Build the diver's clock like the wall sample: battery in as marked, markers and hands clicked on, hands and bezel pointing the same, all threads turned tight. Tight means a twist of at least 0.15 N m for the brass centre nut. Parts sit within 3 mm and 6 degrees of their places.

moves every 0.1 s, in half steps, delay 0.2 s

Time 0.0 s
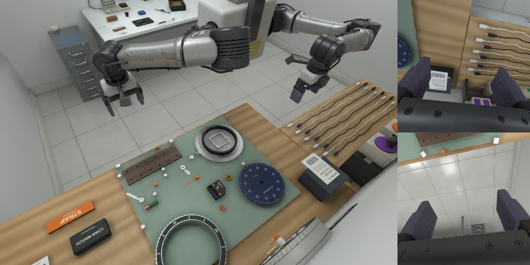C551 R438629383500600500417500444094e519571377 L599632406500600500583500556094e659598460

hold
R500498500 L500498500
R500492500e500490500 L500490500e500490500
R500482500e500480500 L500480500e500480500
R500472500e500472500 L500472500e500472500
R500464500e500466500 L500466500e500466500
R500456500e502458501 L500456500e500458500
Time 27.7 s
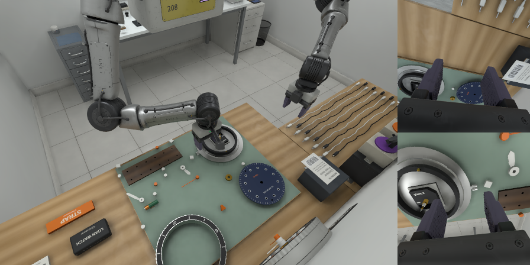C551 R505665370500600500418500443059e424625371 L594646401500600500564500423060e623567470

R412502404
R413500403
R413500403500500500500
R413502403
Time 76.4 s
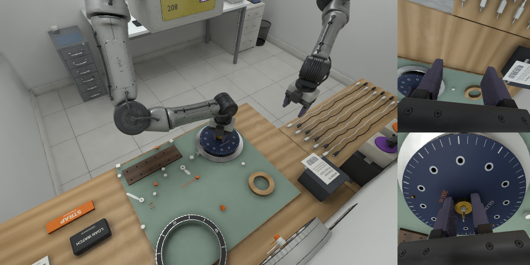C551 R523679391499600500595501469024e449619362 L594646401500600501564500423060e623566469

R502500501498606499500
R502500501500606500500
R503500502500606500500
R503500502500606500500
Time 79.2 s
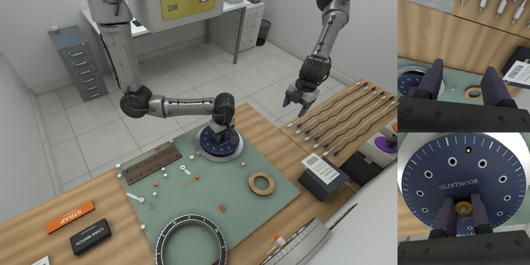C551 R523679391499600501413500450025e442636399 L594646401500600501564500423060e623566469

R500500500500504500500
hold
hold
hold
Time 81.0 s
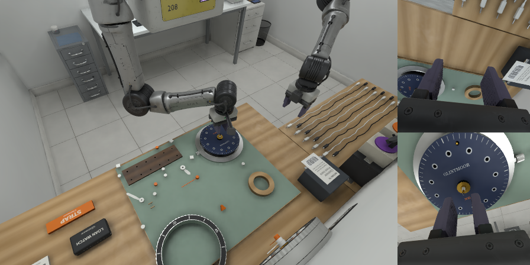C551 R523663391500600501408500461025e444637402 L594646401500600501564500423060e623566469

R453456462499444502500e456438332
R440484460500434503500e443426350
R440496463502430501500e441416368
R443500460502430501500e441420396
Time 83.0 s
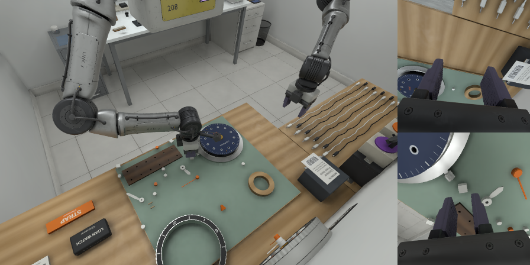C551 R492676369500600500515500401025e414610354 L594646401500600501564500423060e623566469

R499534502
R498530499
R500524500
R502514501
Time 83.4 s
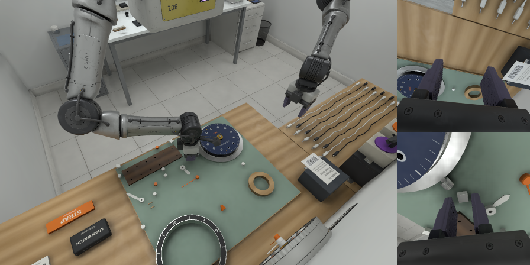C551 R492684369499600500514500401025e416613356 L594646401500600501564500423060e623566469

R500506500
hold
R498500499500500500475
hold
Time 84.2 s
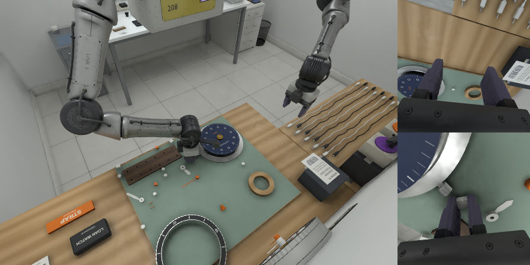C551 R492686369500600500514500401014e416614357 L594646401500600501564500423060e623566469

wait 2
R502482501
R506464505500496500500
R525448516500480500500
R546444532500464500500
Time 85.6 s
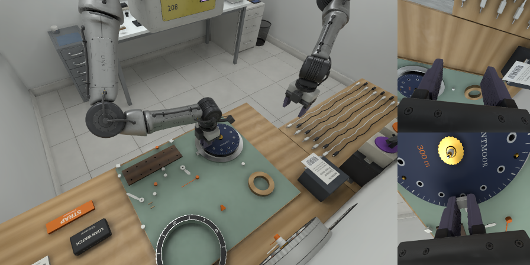C551 R509677381500600499556500417014e433614355 L594646401500600501564500423060e623566469

hold
R502504501501500498500
R503510500
R501510498
R500506500
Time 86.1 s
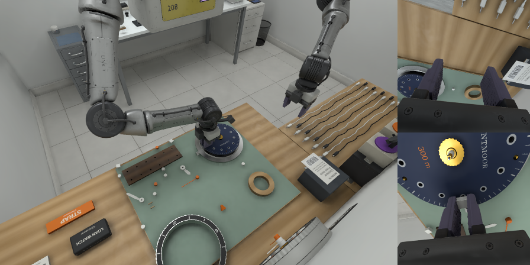C551 R509677381500600500556500417014e433615355 L594646401500600501564500423060e623566469

R500504500
R500504500
hold
hold
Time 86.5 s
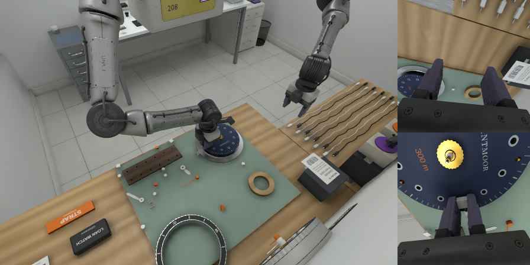C551 R509679381500600500556500417014e433615355 L594646401500600501564500423060e623566469

R500510500
R500516500502502501500
R500524500
R500528500
R500528500
R500526500
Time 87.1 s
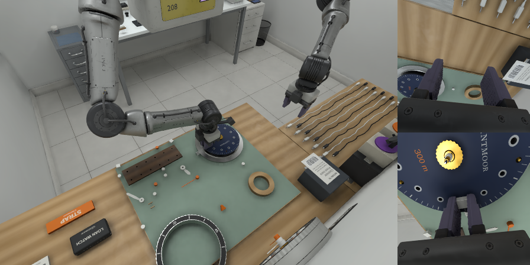C551 R509679381500600501556501417014e433615356 L594646401500600500564500423060e623566469

R500514500
R500502500497500500510
R500500500499500502506
hold
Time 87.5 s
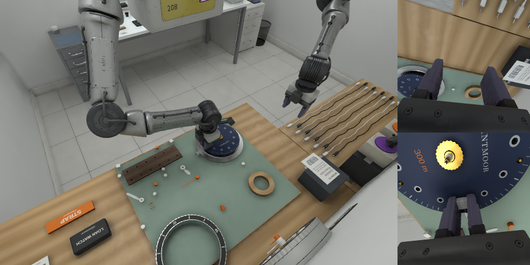C551 R509679381500600501556501417014e433615356 L594646401500600501564500423060e623566469

hold
hold
hold
hold
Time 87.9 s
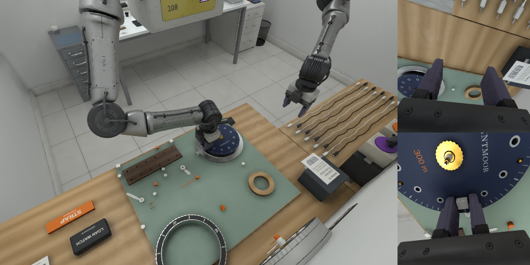C551 R509679381500600501556501417019e434615356 L594646401500600501564500423060e623566469

hold
R497484500500500500505e500490490
R490468503500498500500
R462464511498490499500
R429470525498482499500
R399484535500474500500
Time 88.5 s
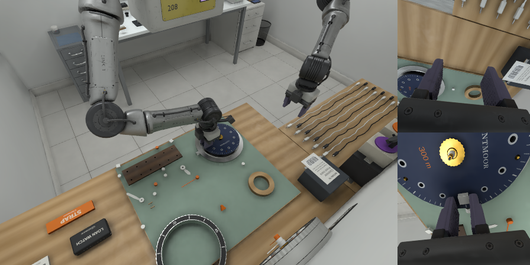C551 R508676381500600501556501417020e433614354 L594646401500600501564500423060e623566469

R390496537500472500500
R395510537500472500500
R408520533500476500500
R432522524499482502500
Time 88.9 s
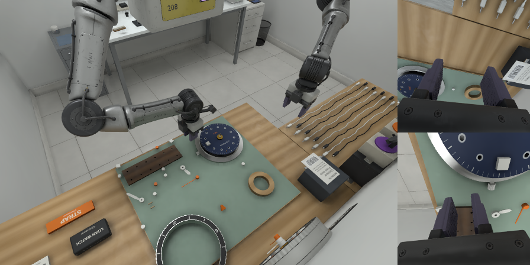C551 R490672387501600500569499428025e417609352 L594646401500600501564500423060e623566469

R456518515500488500500
R482512507
hold
R500500500
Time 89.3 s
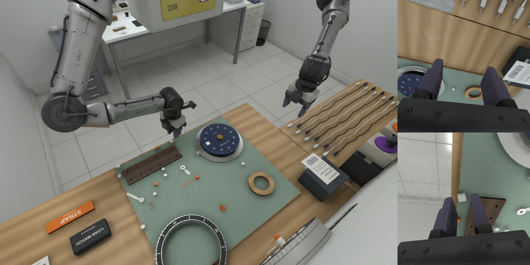C551 R475676393501600499579499438025e406607354 L594646401500600501564500423060e623566469

hold
R500502500
R500516500500500503500
R500528500
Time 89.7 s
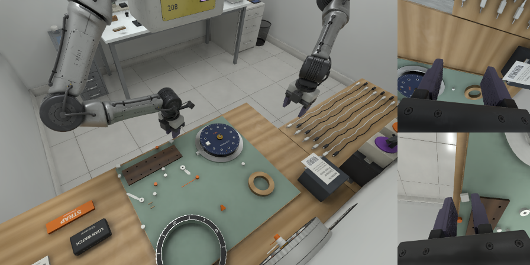C551 R474676393501600500579499439025e405607354 L594646401500600501564500423060e623566469

R502534501
R500534500
R500532500
R500526500
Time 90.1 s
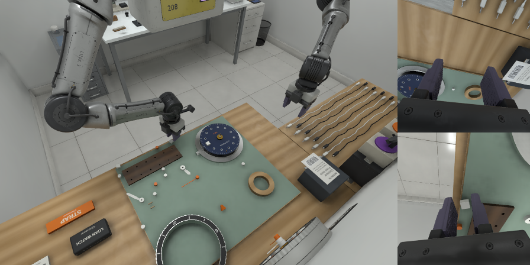C551 R474682393500600500579500439025e407608355 L594646401500600501564500423060e623566469

R500514500
hold
hold
R500500500500500500475
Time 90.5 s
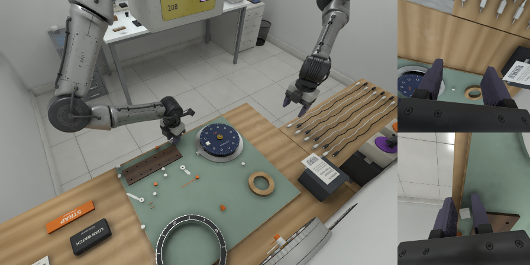C551 R474686393500600500579500439025e407610357 L594646401500600501564500423060e623566469

hold
hold
hold
hold
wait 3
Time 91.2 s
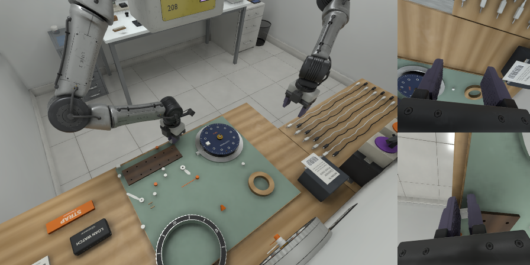C551 R474686393500600500579500439014e407610357 L594646401500600501564500423060e623566469

R500484500
R506468502500502500500
R530452507500506500500
R556448515500512500500e549514492
R585454523500518500500e577528500
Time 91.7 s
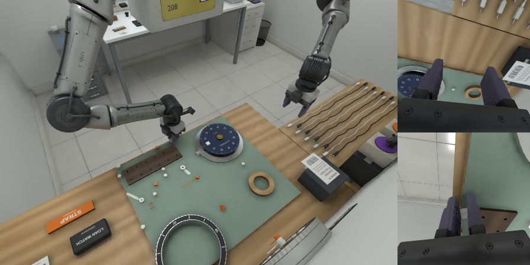C551 R474683393500600500579500438014e407609356 L594646401500600501564500423060e623566469

R603466529500520500500
R613482532500522500500
R613498532500524500500
R603510529500522500500
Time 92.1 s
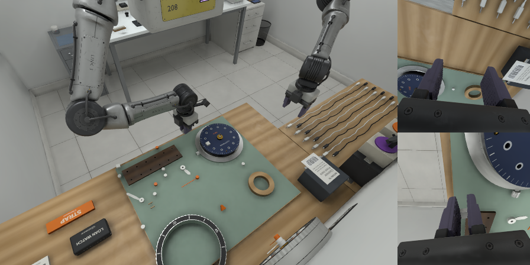C551 R490674398500600500571500430014e421614357 L594646401500600501564500423060e623566469

R589516524500518500500
R564516518500514500500
R542512511500510500500
R519508504
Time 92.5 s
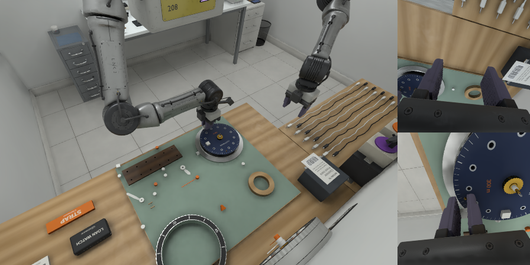C551 R512675404499600500559501419014e441622365 L594646401500600501564500423060e623566469

hold
hold
hold
hold
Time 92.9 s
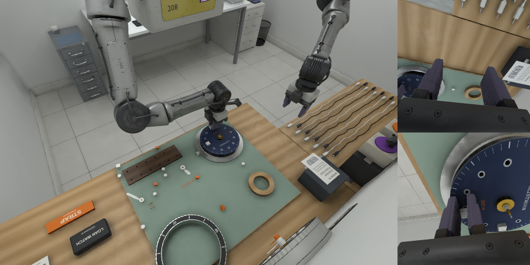C551 R518677406499600500555501417014e446624368 L594646401500600501564500423060e623566469

R500504500500498497500
R500510500
R499510502
R499506502
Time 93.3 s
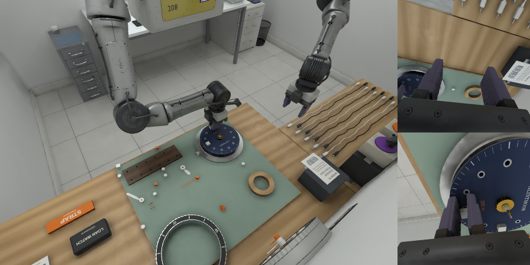C551 R518677405500600500556500417014e446624368 L594646401500600501564500423060e623566469

R500504500
R500504500
R500504500
hold
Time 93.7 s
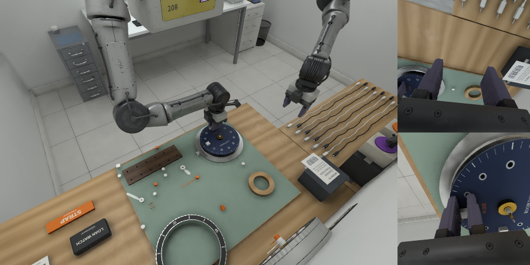C551 R518679406500600500556500417014e446624368 L594646401500600501564500423060e623566469

hold
R500510500
R500516500
R500522500
R500528500
R500528500
R500522500
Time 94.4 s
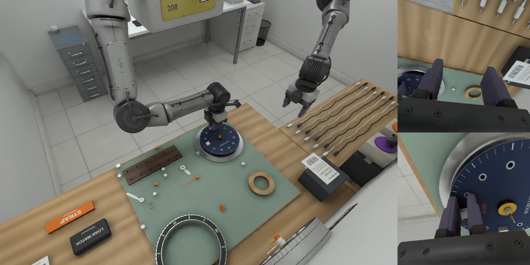C551 R518679406499600500556500417014e446624368 L594646401500600501564500423060e623566469

R500512500
R500500500500498500510
R500498500500498500505
R500498500
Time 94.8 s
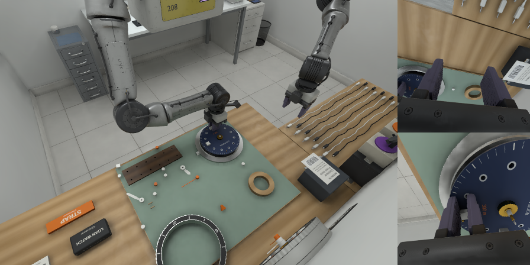C551 R518679406500600500556500417014e446624368 L594646401500600501564500423060e623566469

hold
hold
hold
hold
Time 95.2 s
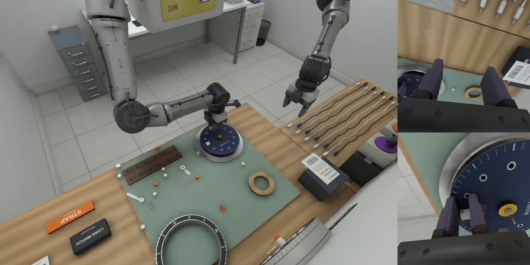C551 R518679406500600500557500418019e446624368 L594646401500600501564500423060e623566469

hold
R500490500
R498480499
R492478494
R486482489
R484494491
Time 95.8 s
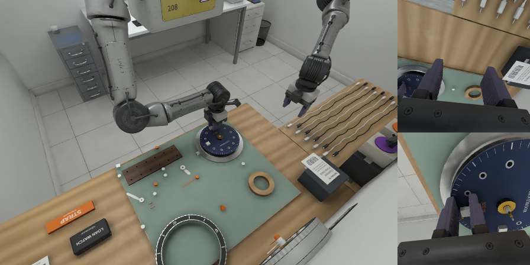C551 R518677406500600500557500418019e446624368 L594646401500600501564500423060e623566469

R489506492
hold
R498504499
hold
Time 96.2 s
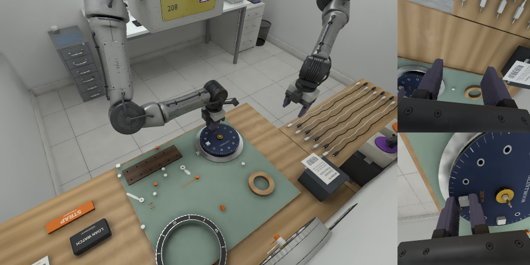C551 R515675404500600500557500418019e443623366 L594646401500600501564500423060e623566469

R500502500500500500488
R500500500
hold
hold
hold
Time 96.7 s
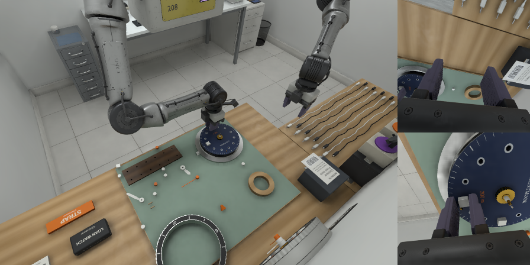C551 R515676403500600500557500418016e442623366 L594646401500600501564500423060e623566469

hold
R500502500
R500508500
R500512500
R500516500
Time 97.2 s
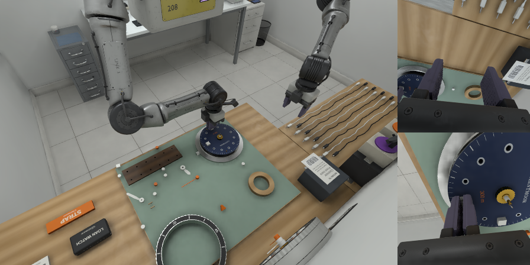C551 R515676403500600500557500418004e442623366 L594646401500600501564500423060e623566469

R500518500
R499526502
R499528502
hold
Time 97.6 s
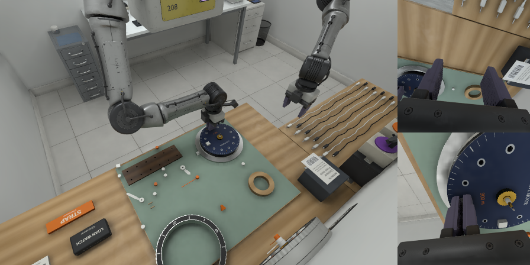C551 R515677403500600500557500418004e442623366 L594646401500600500564500423060e623566469

R500518500
R500506500
R500498500
hold
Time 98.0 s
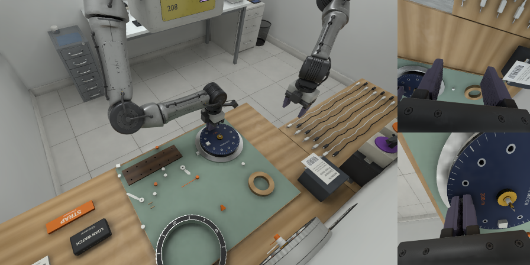C551 R515677403500600500557500418004e442623366 L594646401500600501564500423060e623566469

hold
hold
R497484500
R490470497500500500519
R464466485
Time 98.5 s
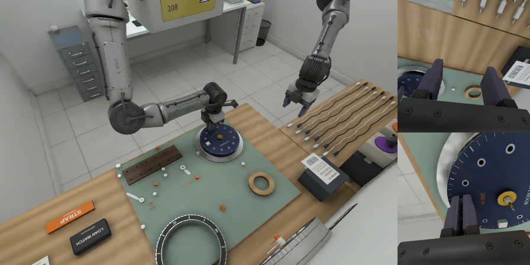C551 R515677403500600500557500418004e442623366 L594646401500600501564500423060e623566469

R432472471
R403480463e406468462
R390486460e392458464
R387494458500502500500e384452471
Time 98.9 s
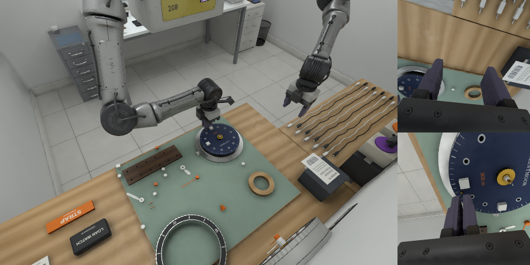C551 R510671402500600500557500418004e435620362 L594646401500600501564500423060e623566470

R387500458
R387508458
R388514459
R399524462
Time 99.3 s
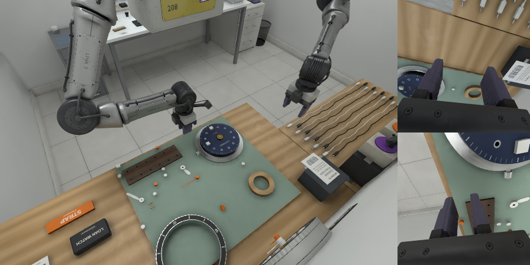C551 R484669391501600500556499417023e411611356 L594646401500600500564500423060e623566469

R414532468
R440528477
R461520486
R482510491
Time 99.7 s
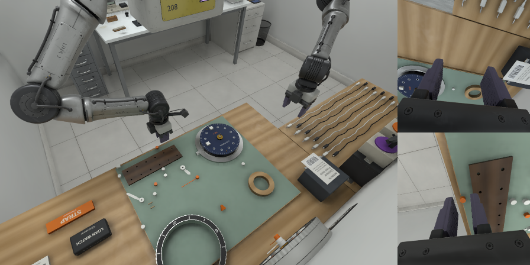C551 R462673383500600500556500417023e391598355 L594646401500600500564500423060e623566469

hold
hold
hold
R500516500
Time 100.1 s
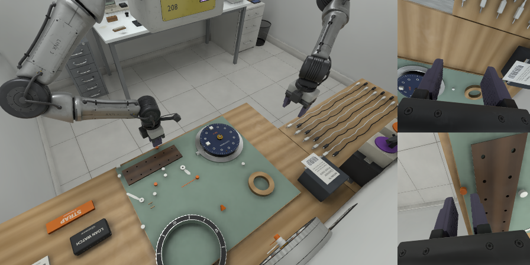C551 R457676381500600500556500417023e387595356 L594646401500600501564500423060e623566469

R500530500
R500536503
R500534503
R500532500
